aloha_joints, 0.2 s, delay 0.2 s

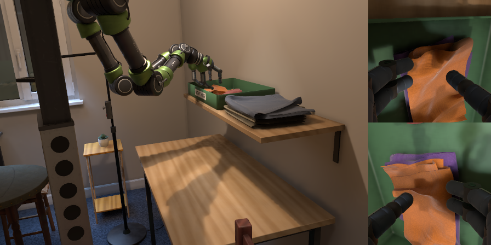R joints -38 28 85 -49 -66 -130, 669 85 430, 45 -8 -89, -88 16 -46, 38, tips 0 -28 146, 12 27 146, -12 27 146. L joints 6 16 104 23 -56 155, 695 230 428, 44 -8 -89, 85 -28 45, 38, tips 0 28 145, 12 -27 147, -12 -27 147. Torso joints 832. Base. Camera -155 -1267 670, 41 87 -27, 90 -44 -6
[0.102, 0.273, 1.808, 0.409, -0.979, 2.698, 0.30, 0.000, 0.028, 0.145, 0.012, -0.027, 0.147, -0.012, -0.027, 0.147, -0.668, 0.486, 1.481, -0.862, -1.143, -2.274, 0.31, 0.000, -0.028, 0.146, 0.012, 0.027, 0.146, -0.012, 0.027, 0.146, 0.832, 0.000, 0.000, 0.000]

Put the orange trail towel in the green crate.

[0.108, 0.290, 1.896, 0.396, -1.060, 2.733, 0.31, 0.000, 0.028, 0.145, 0.012, -0.027, 0.147, -0.012, -0.028, 0.147, -0.682, 0.506, 1.558, -0.852, -1.211, -2.346, 0.31, 0.000, -0.028, 0.146, 0.012, 0.027, 0.147, -0.012, 0.028, 0.146, 0.832, 0.000, 0.000, 0.000]
